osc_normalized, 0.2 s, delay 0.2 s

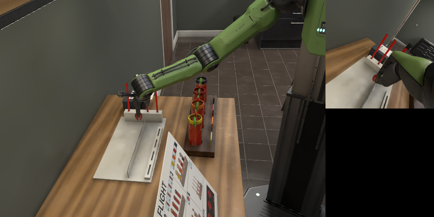R 393 -605 952, 4 -11 -99, -78 -63 4, 0, tips 15 38 125, 16 55 126, 7 44 69, -10 40 61. Base. Camera 1146 118 1644, -66 -52 -55, -59 81 -6

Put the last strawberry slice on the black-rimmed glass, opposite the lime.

[0.114, 0.014, 0.092, 0.007, 0.001, 0.218, 1.00, 0.000, 0.000, 0.000, 0.000, 0.000, 0.000, 0.000, 0.000, -0.006, 0.000, 0.000, 0.000, 0.000, 0.000, 0.000]
